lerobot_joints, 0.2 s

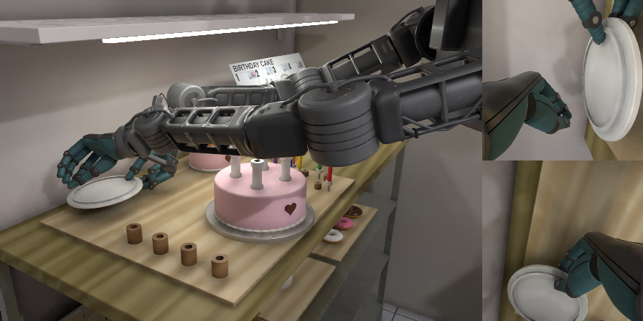R joints 57 11 -52 59 -131 66 -6, 743 -31 914, 71 59 -39, -28 -27 -92, 0, tips 16 38 124, 22 54 125, 7 52 125, -10 40 60. L joints 73 11 -84 48 18 -29 10, 831 75 953, 68 37 -64, -59 78 -18, 0, tips 15 -42 124, 22 -51 126, 4 -51 125, -13 -51 122. Torso joints 356. Base. Camera 467 855 1288, 3 -94 -34, -100 -3 0
{"right_j1.pos": 57.4, "right_j2.pos": 11.2, "right_j3.pos": -52.2, "right_j4.pos": 59.2, "right_j5.pos": -131.2, "right_j6.pos": 65.7, "right_j7.pos": -6.0, "right_grip.pos": 0, "right_thumb_x.pos": 15.5, "right_thumb_y.pos": 38.2, "right_thumb_z.pos": 124.0, "right_index_x.pos": 22.3, "right_index_y.pos": 53.8, "right_index_z.pos": 124.6, "right_middle_x.pos": 7.0, "right_middle_y.pos": 52.2, "right_middle_z.pos": 124.8, "right_ring_x.pos": -10.3, "right_ring_y.pos": 40.5, "right_ring_z.pos": 60.2, "left_j1.pos": 72.7, "left_j2.pos": 10.7, "left_j3.pos": -84.2, "left_j4.pos": 47.6, "left_j5.pos": 18.2, "left_j6.pos": -28.5, "left_j7.pos": 10.2, "left_grip.pos": 0, "left_thumb_x.pos": 14.5, "left_thumb_y.pos": -41.7, "left_thumb_z.pos": 124.2, "left_index_x.pos": 21.9, "left_index_y.pos": -51.1, "left_index_z.pos": 125.7, "left_middle_x.pos": 4.1, "left_middle_y.pos": -50.9, "left_middle_z.pos": 125.0, "left_ring_x.pos": -13.0, "left_ring_y.pos": -51.3, "left_ring_z.pos": 121.7, "t1.pos": 356.0, "forward.pos": 0.0, "left.pos": 0.0, "turn_left.pos": 0.0}

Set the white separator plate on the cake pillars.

{"right_j1.pos": 54.6, "right_j2.pos": 13.4, "right_j3.pos": -50.7, "right_j4.pos": 63.3, "right_j5.pos": -130.6, "right_j6.pos": 61.3, "right_j7.pos": -5.9, "right_grip.pos": 0, "right_thumb_x.pos": 19.0, "right_thumb_y.pos": 68.8, "right_thumb_z.pos": 109.0, "right_index_x.pos": 20.4, "right_index_y.pos": 41.2, "right_index_z.pos": 118.9, "right_middle_x.pos": 4.6, "right_middle_y.pos": 38.5, "right_middle_z.pos": 117.2, "right_ring_x.pos": -10.3, "right_ring_y.pos": 41.0, "right_ring_z.pos": 58.5, "left_j1.pos": 72.7, "left_j2.pos": 10.6, "left_j3.pos": -84.2, "left_j4.pos": 47.4, "left_j5.pos": 18.1, "left_j6.pos": -28.4, "left_j7.pos": 10.2, "left_grip.pos": 0, "left_thumb_x.pos": 15.6, "left_thumb_y.pos": -45.5, "left_thumb_z.pos": 123.5, "left_index_x.pos": 21.5, "left_index_y.pos": -48.6, "left_index_z.pos": 124.8, "left_middle_x.pos": 4.1, "left_middle_y.pos": -50.5, "left_middle_z.pos": 124.8, "left_ring_x.pos": -13.0, "left_ring_y.pos": -51.3, "left_ring_z.pos": 121.7, "t1.pos": 356.1, "forward.pos": 0.0, "left.pos": -0.1, "turn_left.pos": 0.0}
